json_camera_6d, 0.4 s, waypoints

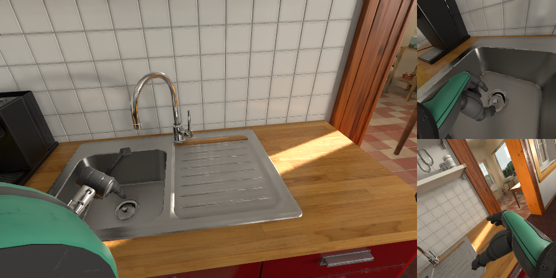R 339 50 317, -51 -11 85, 78 -49 40, 96, tips 15 -12 123, 21 106 124, 4 106 125, -13 107 122, -28 104 102. L -299 175 722, 23 60 76, 82 31 -49, 24, tips 15 -20 125, 15 -74 126, 7 -43 75, -10 -41 66, -22 -39 59. Camera 1405, -3 -85 -52
{"right": {"position": [0.339, 0.050, 0.317], "rotation": [-0.370, -0.866, -0.335, 0.778, -0.487, 0.398], "gripper": 0.096, "thumb": [0.015, -0.012, 0.123], "index": [0.021, 0.106, 0.124], "middle": [0.004, 0.106, 0.125], "ring": [-0.013, 0.107, 0.122], "little": [-0.028, 0.104, 0.102]}, "left": {"position": [-0.299, 0.175, 0.722], "rotation": [0.533, -0.734, 0.421, 0.815, 0.311, -0.488], "gripper": 0.024, "thumb": [0.015, -0.020, 0.125], "index": [0.015, -0.074, 0.126], "middle": [0.007, -0.043, 0.075], "ring": [-0.010, -0.041, 0.066], "little": [-0.022, -0.039, 0.059]}}

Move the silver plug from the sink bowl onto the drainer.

{"right": {"position": [0.339, 0.050, 0.317], "rotation": [-0.371, -0.866, -0.336, 0.778, -0.487, 0.398], "gripper": 0.096, "thumb": [0.015, -0.012, 0.123], "index": [0.021, 0.106, 0.124], "middle": [0.004, 0.106, 0.125], "ring": [-0.013, 0.107, 0.122], "little": [-0.028, 0.104, 0.102]}, "left": {"position": [-0.334, 0.232, 0.761], "rotation": [0.598, -0.702, 0.387, 0.751, 0.323, -0.576], "gripper": 0.024, "thumb": [0.015, -0.020, 0.125], "index": [0.015, -0.074, 0.126], "middle": [0.006, -0.043, 0.074], "ring": [-0.010, -0.041, 0.066], "little": [-0.021, -0.040, 0.059]}}
